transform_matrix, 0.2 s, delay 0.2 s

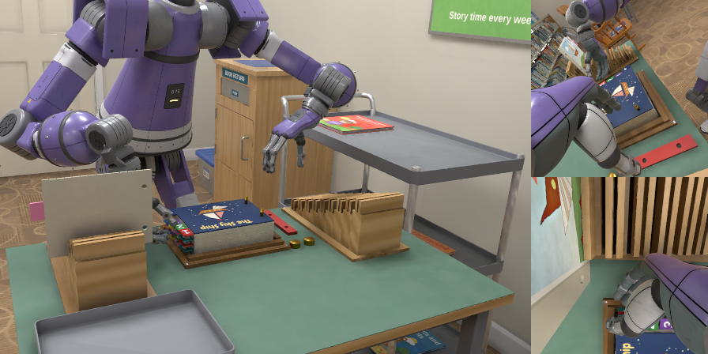R 396 -251 82, 66 57 -50, -38 -32 -87, 27, tips 15 26 124, 21 68 125, 4 68 125, -12 69 122. L 386 89 162, -3 -3 -100, 17 98 -3, 82, tips 15 0 125, 21 -95 127, 4 -99 125, -12 -100 122. Base. Camera 1275 -801 538, -70 65 -31, 67 74 4
right matrix: 0.653 -0.377 0.657 0.396 -0.757 -0.324 0.567 -0.251 -0.001 -0.867 -0.498 0.082; gripper: 0.027; thumb: 0.015 0.026 0.124; index: 0.021 0.068 0.125; middle: 0.004 0.068 0.125; ring: -0.012 0.069 0.122
left matrix: -0.985 0.173 -0.027 0.386 0.173 0.984 -0.027 0.089 0.022 -0.031 -0.999 0.162; gripper: 0.082; thumb: 0.015 0.000 0.125; index: 0.021 -0.095 0.127; middle: 0.004 -0.099 0.125; ring: -0.012 -0.100 0.122
base: 0.000 0.000 0.000

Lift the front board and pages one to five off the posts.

right matrix: 0.652 -0.378 0.657 0.404 -0.758 -0.324 0.566 -0.240 -0.001 -0.867 -0.498 0.065; gripper: 0.028; index: 0.021 0.069 0.125
left matrix: -0.991 -0.100 -0.087 0.391 -0.087 0.987 -0.138 0.087 0.099 -0.129 -0.987 0.168; gripper: 0.047; thumb: 0.015 -0.019 0.124; index: 0.021 -0.080 0.125; middle: 0.004 -0.080 0.125; ring: -0.012 -0.082 0.122
